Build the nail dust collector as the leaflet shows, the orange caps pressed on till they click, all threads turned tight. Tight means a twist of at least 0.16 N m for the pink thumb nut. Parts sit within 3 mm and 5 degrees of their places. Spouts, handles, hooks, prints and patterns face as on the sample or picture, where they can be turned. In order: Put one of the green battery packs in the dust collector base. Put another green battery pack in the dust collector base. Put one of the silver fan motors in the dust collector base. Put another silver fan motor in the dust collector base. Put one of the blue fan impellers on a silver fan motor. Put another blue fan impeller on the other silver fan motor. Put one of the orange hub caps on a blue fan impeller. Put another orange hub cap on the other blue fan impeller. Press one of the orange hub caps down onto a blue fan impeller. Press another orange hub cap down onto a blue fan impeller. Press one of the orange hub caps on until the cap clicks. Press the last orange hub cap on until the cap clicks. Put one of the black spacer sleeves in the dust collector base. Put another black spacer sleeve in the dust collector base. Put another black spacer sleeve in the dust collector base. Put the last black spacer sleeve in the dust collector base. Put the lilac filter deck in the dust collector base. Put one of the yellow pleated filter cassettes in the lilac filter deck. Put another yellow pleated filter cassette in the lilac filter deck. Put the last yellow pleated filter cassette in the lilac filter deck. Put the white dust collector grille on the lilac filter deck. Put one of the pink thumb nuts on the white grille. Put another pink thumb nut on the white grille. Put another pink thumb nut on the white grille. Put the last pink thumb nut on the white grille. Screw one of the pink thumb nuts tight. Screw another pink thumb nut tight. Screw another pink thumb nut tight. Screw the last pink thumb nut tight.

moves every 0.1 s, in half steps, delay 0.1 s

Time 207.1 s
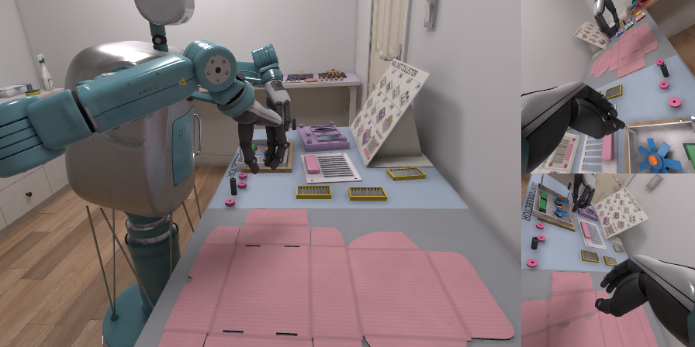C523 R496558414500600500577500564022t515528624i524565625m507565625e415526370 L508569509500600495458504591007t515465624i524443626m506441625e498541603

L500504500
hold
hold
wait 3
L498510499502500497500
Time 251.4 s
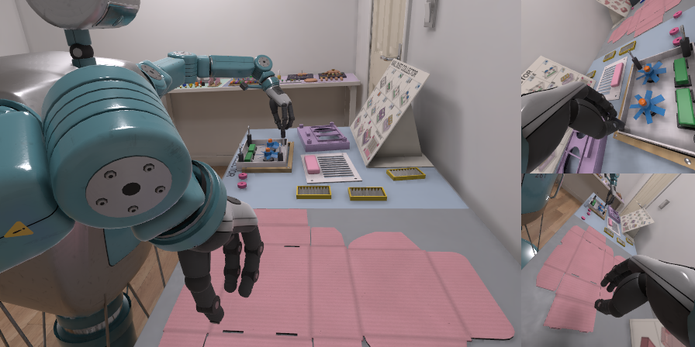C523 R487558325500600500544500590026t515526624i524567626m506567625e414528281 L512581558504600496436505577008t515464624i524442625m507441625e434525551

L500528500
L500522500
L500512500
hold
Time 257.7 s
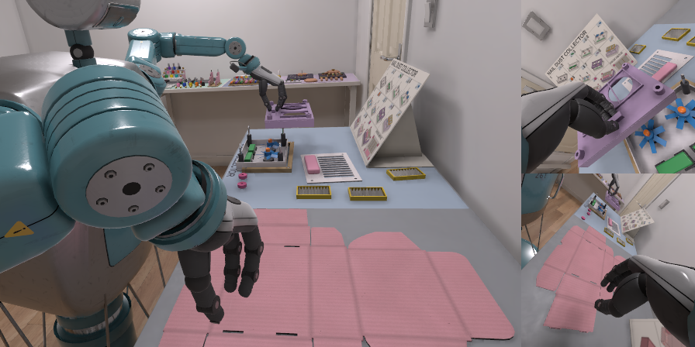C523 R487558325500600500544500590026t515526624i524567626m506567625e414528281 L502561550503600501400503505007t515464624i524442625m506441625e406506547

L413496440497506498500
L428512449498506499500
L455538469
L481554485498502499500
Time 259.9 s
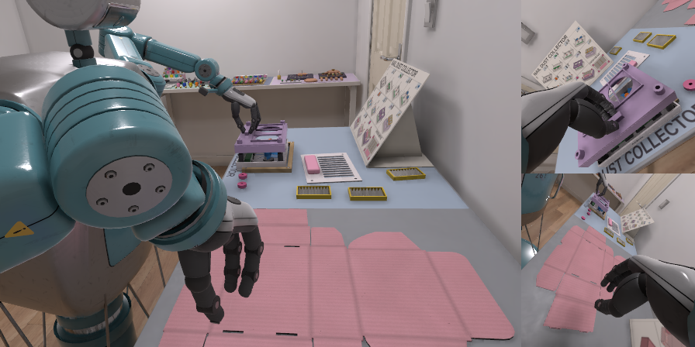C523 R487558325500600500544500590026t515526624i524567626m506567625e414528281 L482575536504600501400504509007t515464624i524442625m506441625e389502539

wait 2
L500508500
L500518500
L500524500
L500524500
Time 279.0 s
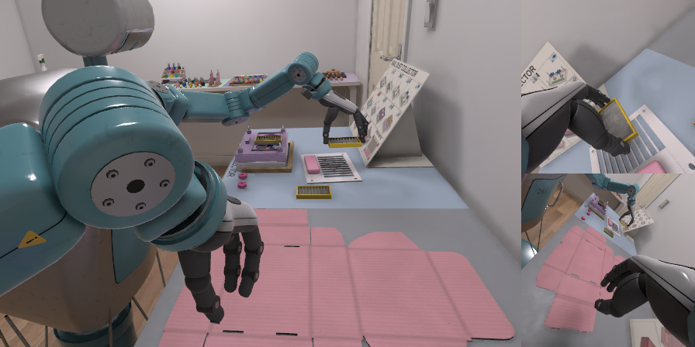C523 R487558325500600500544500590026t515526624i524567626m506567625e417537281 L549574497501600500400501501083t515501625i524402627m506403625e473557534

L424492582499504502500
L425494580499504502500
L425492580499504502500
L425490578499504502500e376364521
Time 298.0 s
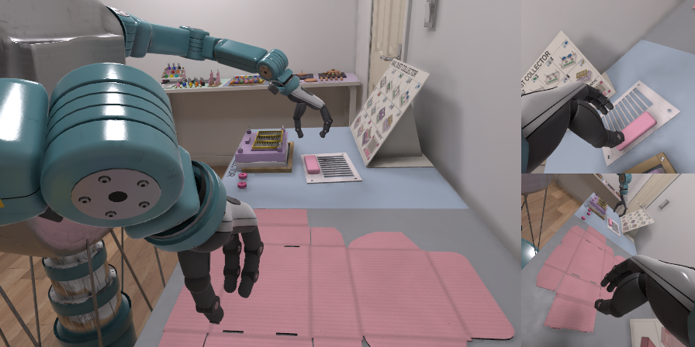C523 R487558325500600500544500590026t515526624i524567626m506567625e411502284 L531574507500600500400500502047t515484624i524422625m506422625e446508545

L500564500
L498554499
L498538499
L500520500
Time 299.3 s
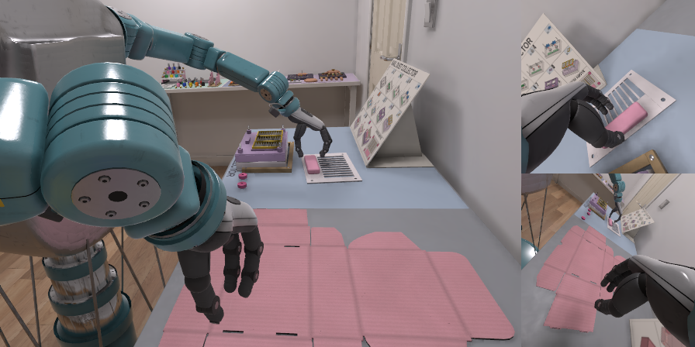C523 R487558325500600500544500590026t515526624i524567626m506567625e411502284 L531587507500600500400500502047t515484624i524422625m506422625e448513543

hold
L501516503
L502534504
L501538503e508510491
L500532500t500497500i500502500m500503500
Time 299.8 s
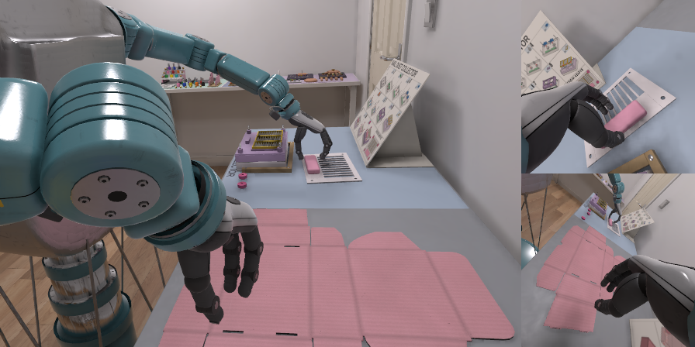C523 R487558325500600500544500590026t515526624i524567626m506567625e411502284 L531590507500600500400500502047t515484624i524422625m506422625e448515542

L500518500t500495500i500504500m500505500
L500510500t500495500i500504500m500505500
Lt500496500i500504500m500505500
Lt500496500i500504500m500505500
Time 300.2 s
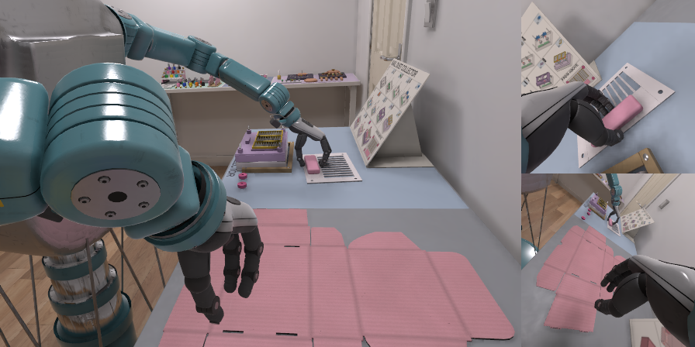C523 R487558325500600500544500590026t515526624i524567626m506567625e411502284 L531595507500600500400500502039t515480624i524426625m506426625e449516541

Lt500496500i500504500m500505500
Lt500501500i500504500m501500500
Li500501500m500499500
Lt500493499i500501500m500503499
Lt501486497i499504499m499507498
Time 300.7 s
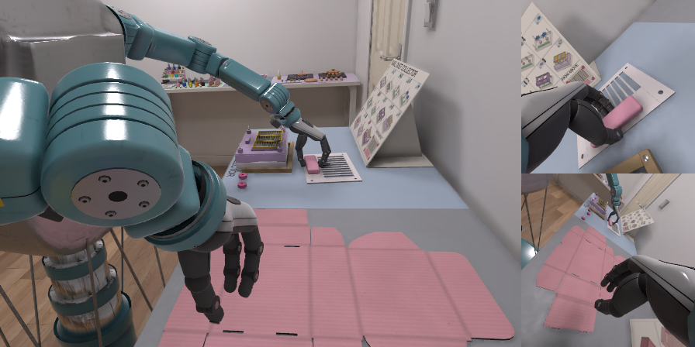C523 R487558325500600500544500590026t515526624i524567626m506567625e411502284 L531595507500600500400500502035t515480625i524430625m507429625e449516541

L498486499t501483496i499507498m500508497
L500460500m500508497
L499430502i499508498m500509497
L498406503500502500500
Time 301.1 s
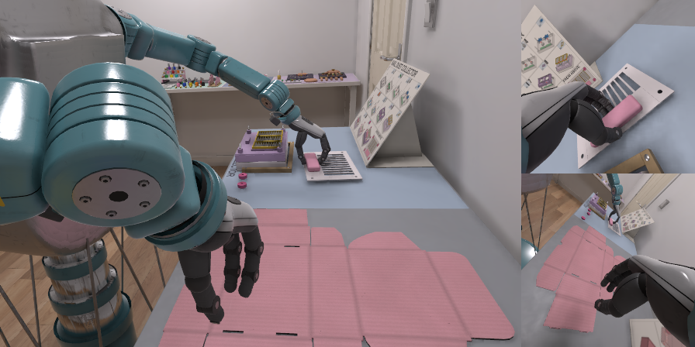C523 R487558325500600500544500590026t515526624i524567626m506567625e411502284 L531592507500600500400500502031t515476624i523430625m507430625e449514541

L482404510
L458418525500504500500
L432444540
L417472549500502500500
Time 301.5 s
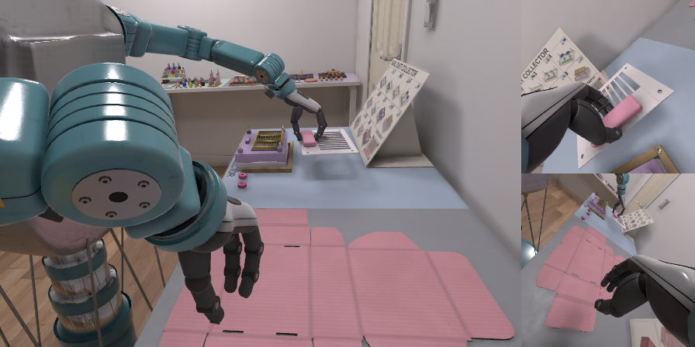C523 R487558325500600500544500590026t515526624i524567626m506567625e411502284 L527573510500600500400500504031t515476624i523430625m507431625e441506547

L407490553500502500500
L405496556500504500500
L405496556499504502500
L405496556499504502500e408450503
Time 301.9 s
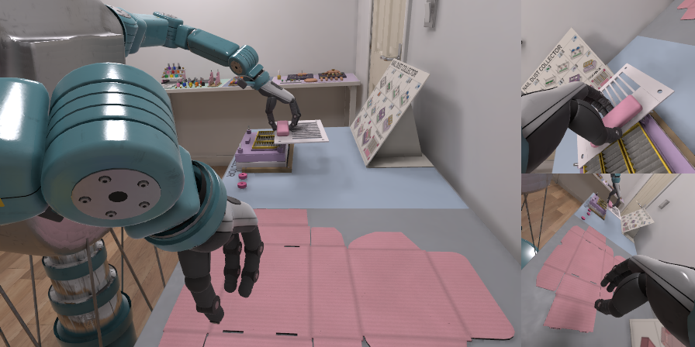C523 R487558325500600500544500590026t515526624i524567626m506567625e411502284 L508569521501600500400501506031t515476624i523430625m507431625e422496553

L409496554500504500500
L416496551500504500500
L432504540
L456516524499502502500
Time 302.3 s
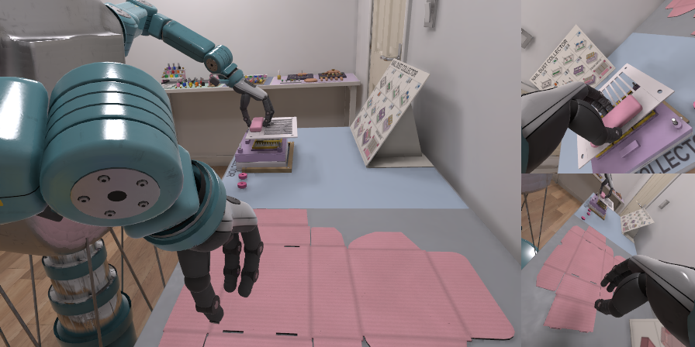C523 R487558325500600500544500590026t515526624i524567626m506567625e411502284 L489568532501600500400501509031t515476624i523430625m507431625e404485552

L478518512
hold
L499502502
hold
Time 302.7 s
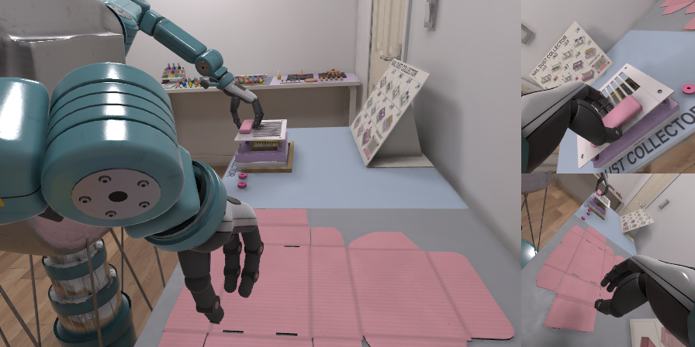C523 R487558325500600500544500590026t515526624i524567626m506567625e411502284 L483571536500600500400500510031t515476624i523430625m507431625e401481551

hold
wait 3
L500506500
L500514500499502497500
L500514500
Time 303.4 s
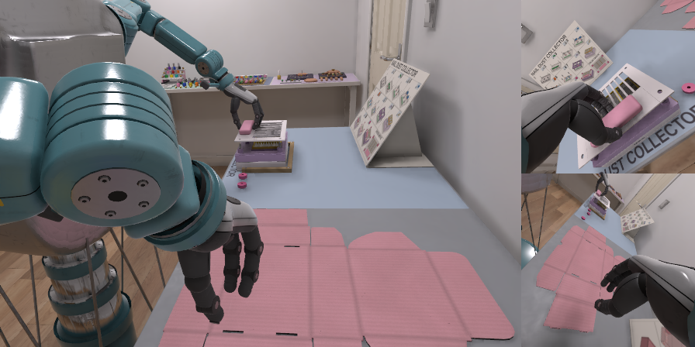C523 R487558325500600500544500590026t515526624i524567626m506567625e411502284 L483572536500600500400500510031t515476624i523430625m507431625e401482551

L500510500
L500508500
L500510500
hold
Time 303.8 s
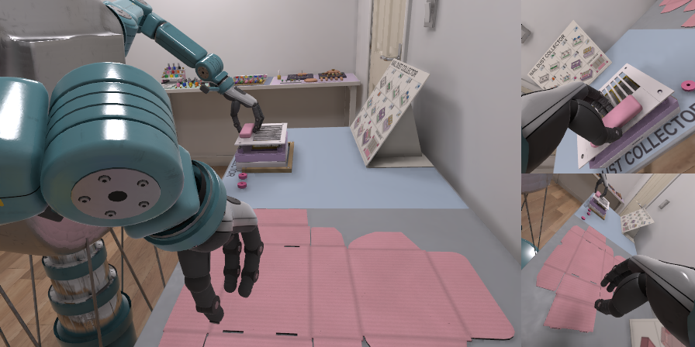C523 R487558325500600500544500590026t515526624i524567626m506567625e411502284 L483574536501600500401501510031t515476624i523430625m507431625e402483552

hold
hold
L500506500
L500512500
L500514500
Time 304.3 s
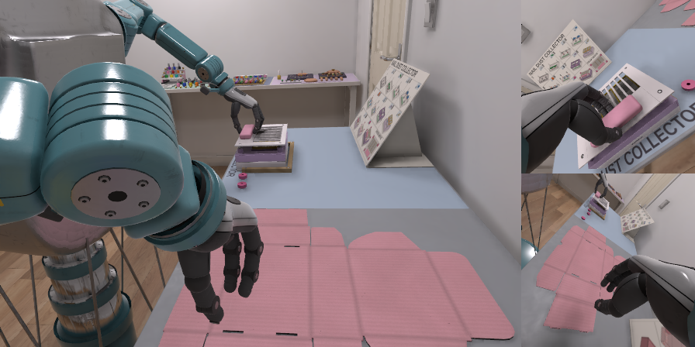C523 R487558325500600500544500590026t515526624i524567626m506567625e411502284 L483575536501600500401501510031t515476624i523430625m507431625e402484552

L500512500
L500508500
hold
hold
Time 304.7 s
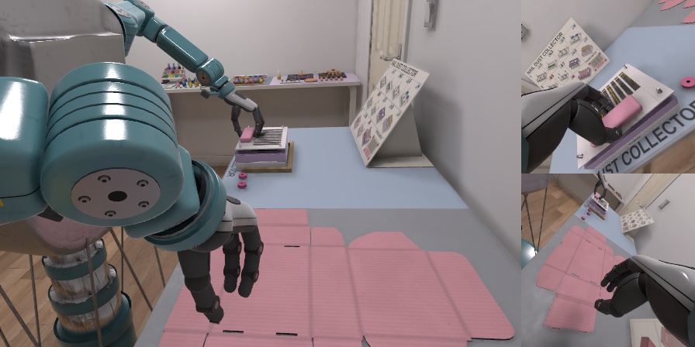C523 R487558325500600500544500590026t515526624i524567626m506567625e411502284 L483578536501600500401501510031t515476624i523430625m507431625e403486552

hold
L499502502t500485497i500507499
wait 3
L497502501500502500500
hold
hold
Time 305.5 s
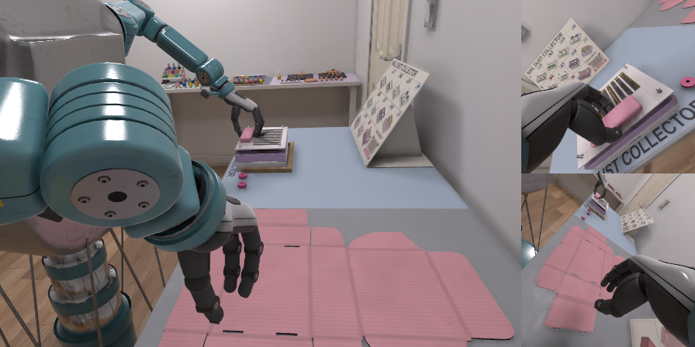C523 R487558325500600500544500590026t515526624i524567626m506567625e411502284 L483578536501600500401501511031t515476624i524430625m507431625e403486552

L498502499
L499502497
L501502498500498500500
hold
L501502498
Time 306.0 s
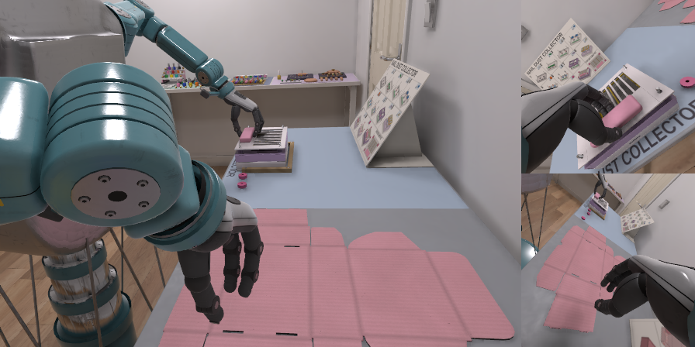C523 R487558325500600500544500590026t515526624i524567626m506567625e411502284 L483578536501600500401501510031t515477624i524431625m507431625e403486552

L503502499
hold
L502502501500502500500
hold
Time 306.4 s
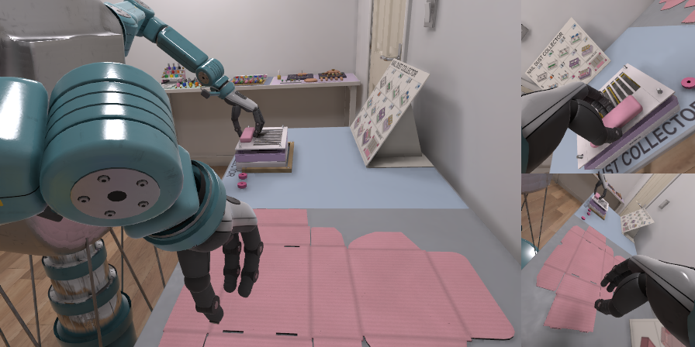C523 R487558325500600500544500590026t515526624i524567626m506567625e411502284 L483578536501600500401501510031t515477624i524431625m507431625e403486552

L501502503500502500500
L500502504
L498502503500500500500
L497502501500498500500
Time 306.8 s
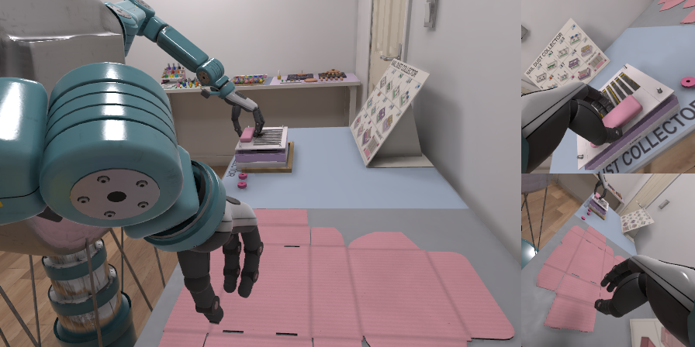C523 R487558325500600500544500590026t515526624i524567626m506567625e411502284 L483578536501600500401501511031t515477624i524431625m507431625e403485552

L496502500
L497502498
hold
L499502497
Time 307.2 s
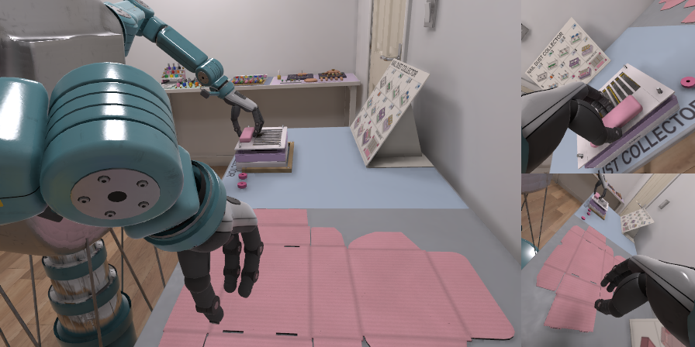C523 R487558325500600500544500590026t515526624i524567626m506567625e411502284 L482578536501600500401501510031t515477624i524431625m507431625e403486552

L499502497500502500500
L502502497
L502502497500502500500
L504502498
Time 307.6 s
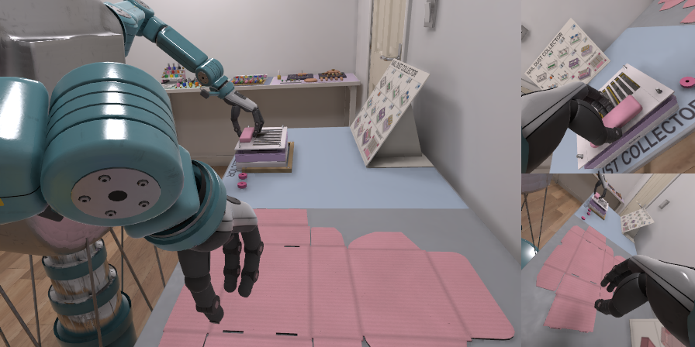C523 R487558325500600500544500590026t515526624i524567626m506567625e411502284 L482578536501600500401501511031t515477624i524431625m507431625e403486552

L503502499500500500500
hold
L499502502
hold
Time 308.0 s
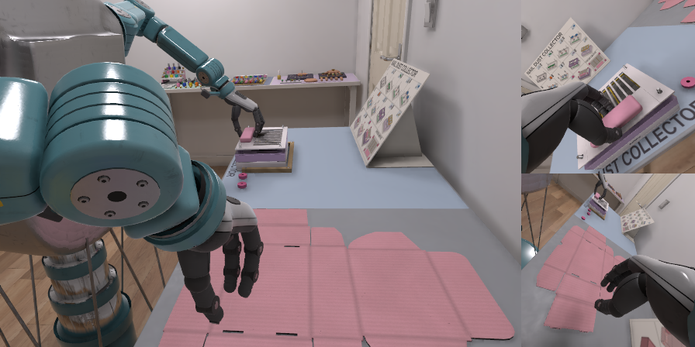C523 R487558325500600500544500590026t515526624i524567626m506567625e411502284 L483578536501600500401501511031t515477624i524431625m507431625e403486552

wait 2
Lt500492498i500504499m500504499
Lt499500500i500501500m500501500
Lt500501500i500499500m500499500
Lt500501500i500498500m500498500
Lt500502500i500497500m500498500
L500500500t500502500i500497500m500497500
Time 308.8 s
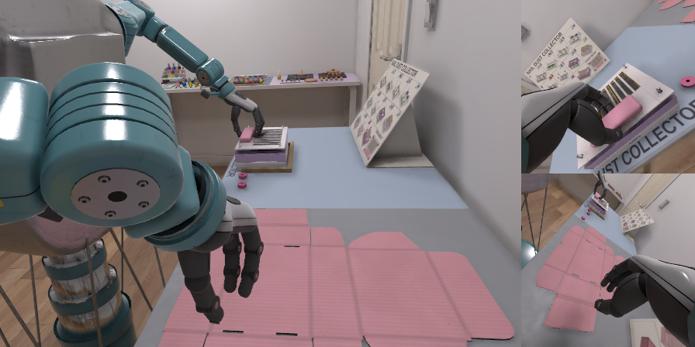C523 R487558325500600500544500590026t515526624i524567626m506567625e411502284 L483578536501600500401501511035t515479624i524429625m507429625e403486552

Lt500503500i500497500m500496500
Lm500497500
L501492498t500501500
L499468494i500499500
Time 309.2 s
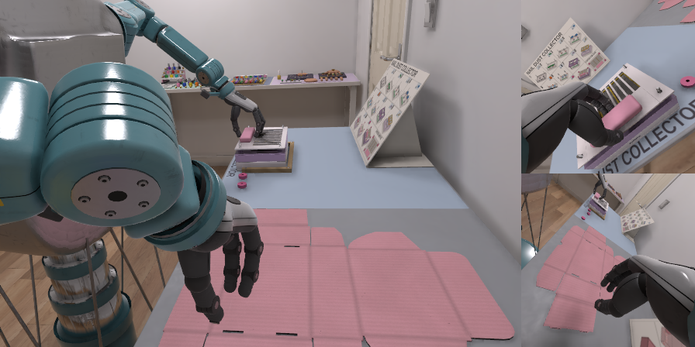C523 R487558325500600500544500590026t515526624i524567626m506567625e411502284 L483578536501600500401501511041t515482624i524426625m507425625e403486552

L500450486500502500500
L499452468500512500500e490474494
L498466451500524500500t500498500i500501500e498482496
L496486436500532500500t501494499i499503499m500503499
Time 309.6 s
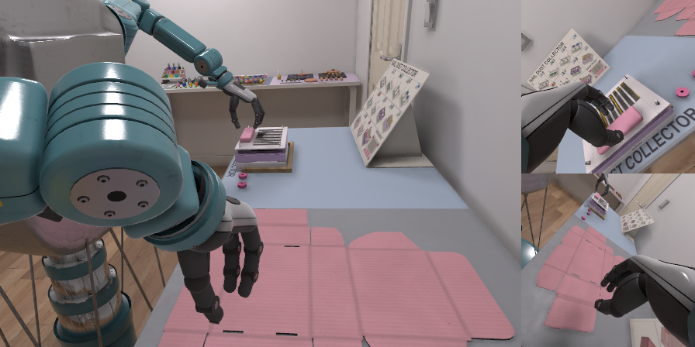C523 R487558325500600500544500590026t515526624i524567626m506567625e411502284 L482569531501600500401501517042t515482624i524425625m507425625e401481551

L494500423500536500500t500499500i500501500m500501500
L497506415500538500500t500494500i500503500m500503500
L496508412499538502500t500501501i500500501m500500501
L496508410499536502500
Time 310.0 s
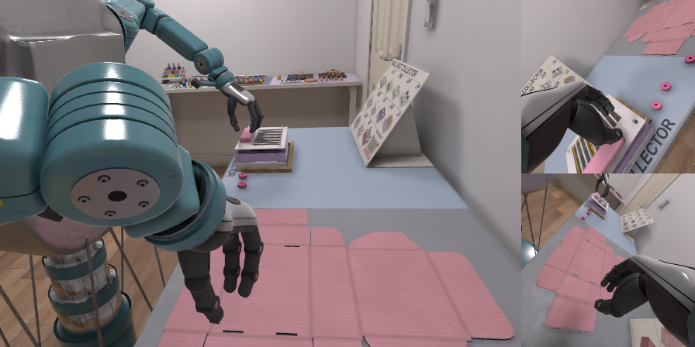C523 R487558325500600500544500590026t515526624i524567626m506567625e411502284 L482568515501600500409501542034t515477624i524428625m507428625e405481552

L493508406500534500500t500503500i500499500
L493508399500534500500
L494512394500534500500
L495520395500534500500
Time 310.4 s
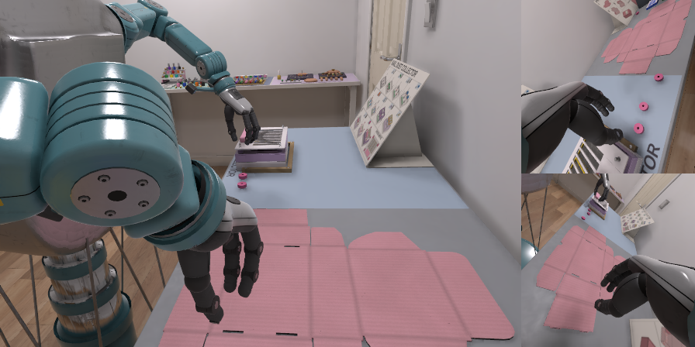C523 R487558325500600500544500590026t515526624i524567626m506567625e411502284 L480570494500600500423500564038t515480624i524427625m507427626e413487553

L495534411500534500500
L497560446499534502500
L498576477499528502500
L499568494498516499500
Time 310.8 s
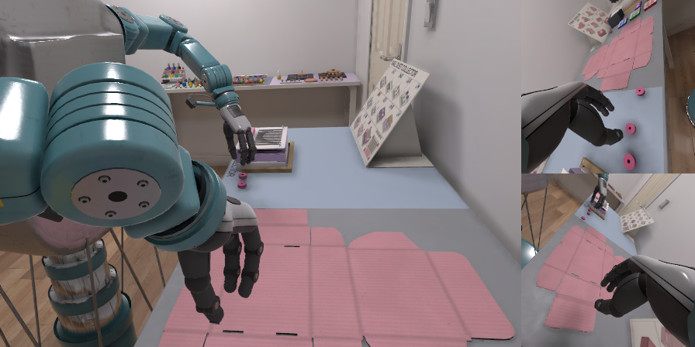C523 R487558325500600500544500590026t515526624i524567626m506567625e411502284 L480580479500600500441500581038t515480624i524427625m507427626e427500552

L500546500498506499500
L499522502500502500500
hold
hold
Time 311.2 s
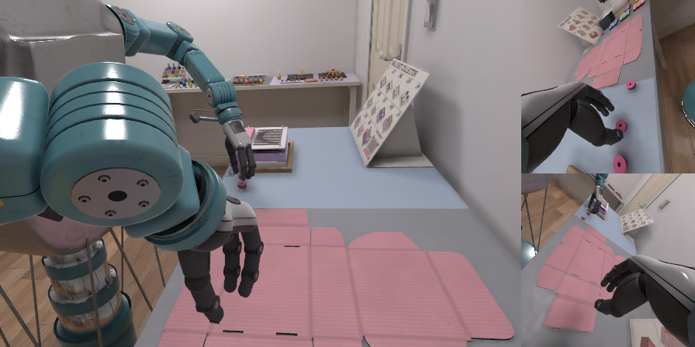C523 R487558325500600500544500590026t515526624i524567626m506567625e411502284 L479588478500600499445500584038t515480624i524427625m507427626e431506550

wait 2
L502518501
L502534504
L501538503
L500532500t500497500i500503500m500504500
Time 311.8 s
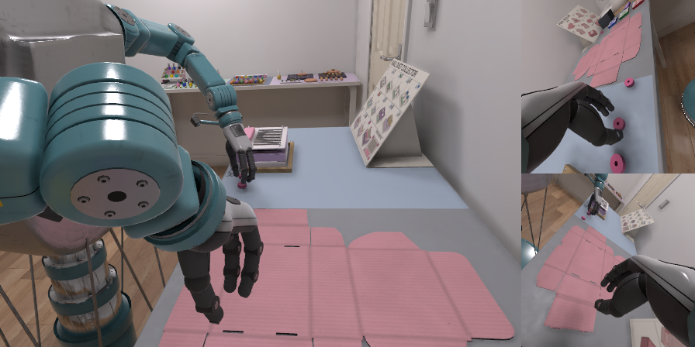C523 R487558325500600500544500590026t515526624i524567626m506567625e411502284 L480592479500600500445500584038t515480624i524427625m507427626e431507550

L500520500t500494500i500505500m500506500
Li500505500m500506500
L500502500t500495500i500505500m500506500
Lt500496500i500505500m500506500
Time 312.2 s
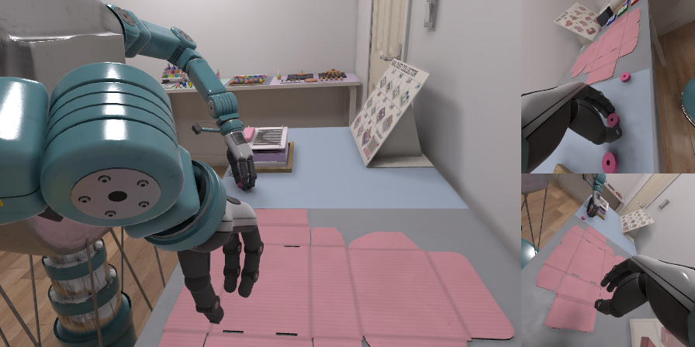C523 R487558325500600500544500590026t515526624i524567626m506567625e411502284 L480596479500600500445500584028t515475624i524431625m507432626e432510549

L500500500t500496500i500505500m500506500
Lt500495500i500505500m500506500
Lt500501500i500506500m500501499
Lt500497499i500501499m500502498
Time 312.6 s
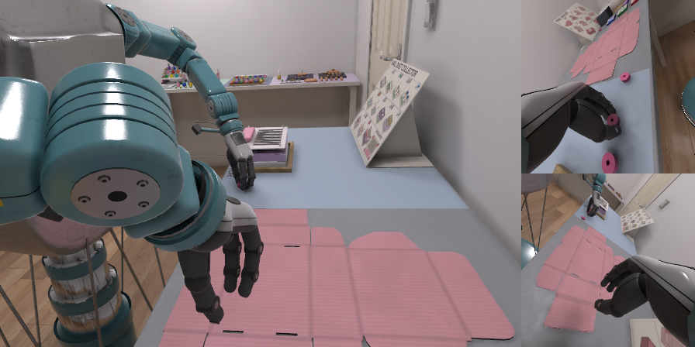C523 R487558325500600500544500590026t515526624i524567626m506567625e411502284 L480596479500600500445500584020t515472625i524437626m507438626e432510549

Lt501491498i499502499m499504498
Lt501486496i499503498m499506498
L499496502i499505498
L499480509t501488497i499506498m500506498
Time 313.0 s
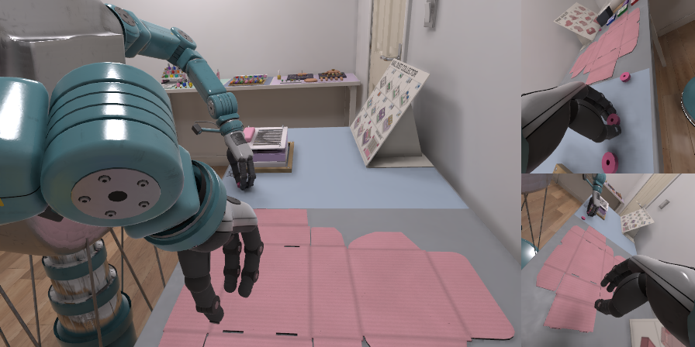C523 R487558325500600500544500590026t515526624i524567626m506567625e411502284 L480596479500600500445500584018t515471624i524437625m506439625e432510549

L499460523500498500500
L499446547500494500500
L496440566500494500500
L495436575500494500500
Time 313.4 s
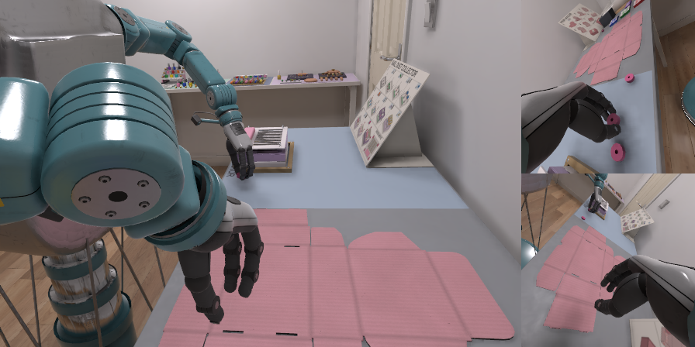C523 R487558325500600500544500590026t515526624i524567626m506567625e411502284 L479589484500600500443500582017t515471624i524437625m506439625e428503551

L494436577500492500500e436434507
L495436575500492500500e435446501
L496440573500492500500
L497458564500494500500
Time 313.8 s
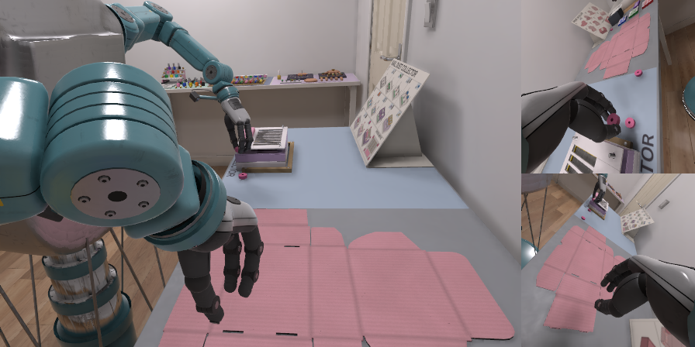C523 R487558325500600500544500590026t515526624i524567626m506567625e411502284 L478575500500600500439500579017t515471624i524437625m506439625e415489553

L497480550500496500500
L497508531
L499524516
L501520503
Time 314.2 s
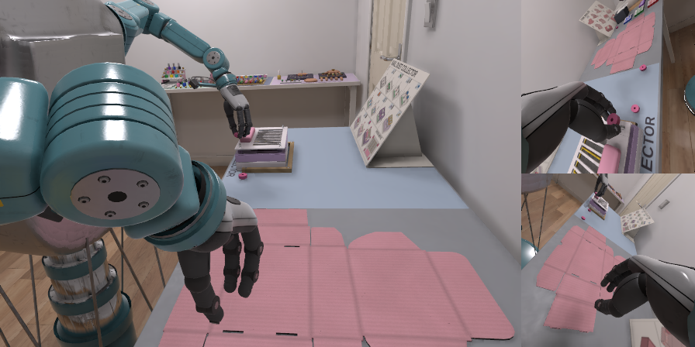C523 R487558325500600500544500590026t515526624i524567626m506567625e411502284 L477570511501600500437501577017t515471624i524437625m506439625e407485553

hold
hold
hold
hold
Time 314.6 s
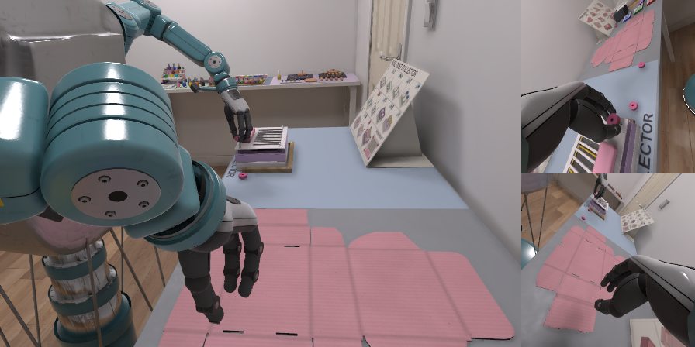C523 R487558325500600500544500590026t515526624i524567626m506567625e411502284 L478573511501600500437501577017t515471624i524437625m506439625e408486553

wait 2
L502506501
L502512501t500488497
L502514501
L500512500
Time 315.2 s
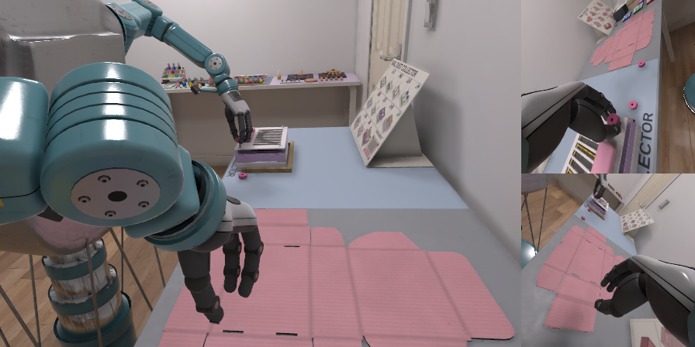C523 R487558325500600500544500590026t515526624i524567626m506567625e411502284 L478574512501600500437500577017t515471624i524437625m506439625e409486553

L500508500
hold
hold
hold
L500506500
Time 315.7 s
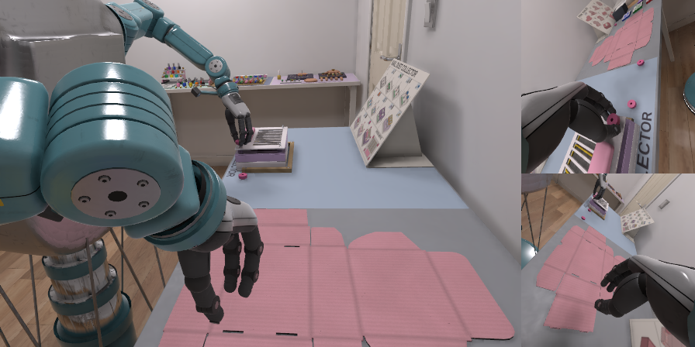C523 R487558325500600500544500590026t515526624i524567626m506567625e411502284 L478576512500600500437500577017t515471624i524437625m506439625e410487553

L500510500
L500508500
hold
hold
Lt500494499i500503500m500503499
